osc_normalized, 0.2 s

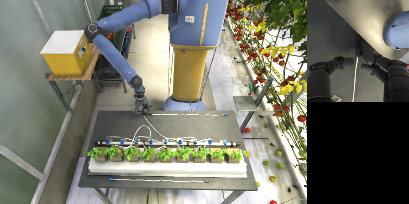R 611 -359 826, 0 0 -100, -72 69 0, 17, tips 0 -20 159, 15 19 160, -15 19 160. Base. Camera 1507 -84 2056, -63 -13 -77, -15 99 -4

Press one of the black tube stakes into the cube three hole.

[0.009, 0.006, -0.098, 0.001, -0.003, -0.007, 0.78, 0.000, 0.000, 0.000, 0.000, 0.000, 0.000, 0.000, 0.000, 0.000, 0.000, 0.000, 0.000]
